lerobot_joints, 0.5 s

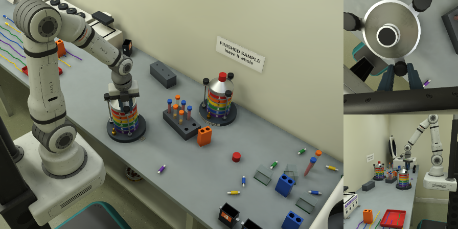R joints -4 3 142 -1 35 -53, 363 21 194, 1 0 -100, 84 -53 1, 25. Torso joints 531. Base. Camera -170 -842 1203, 46 51 -72, 75 -67 0
{"j1.pos": -4.1, "j2.pos": 3.0, "j3.pos": 142.0, "j4.pos": -0.5, "j5.pos": 34.6, "j6.pos": -53.1, "grip.pos": 23, "t1.pos": 530.8, "forward.pos": 0.0, "left.pos": 0.0, "turn_left.pos": 0.0}

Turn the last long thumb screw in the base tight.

{"j1.pos": -4.1, "j2.pos": 3.1, "j3.pos": 141.8, "j4.pos": -0.4, "j5.pos": 34.9, "j6.pos": 12.7, "grip.pos": 14, "t1.pos": 530.8, "forward.pos": 0.1, "left.pos": 0.0, "turn_left.pos": 0.0}
